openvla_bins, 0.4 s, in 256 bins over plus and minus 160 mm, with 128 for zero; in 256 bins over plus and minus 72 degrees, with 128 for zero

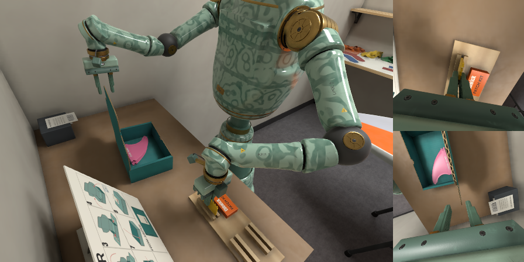R -350 -160 791, -7 80 59, -87 24 -44, 34. L 40 224 663, -9 78 62, 80 -31 52, 5. Base. Camera 1422, 8 -78 -62

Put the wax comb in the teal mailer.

128 128 128 128 128 128 79 99 80 121 125 136 138 14 128 128 128
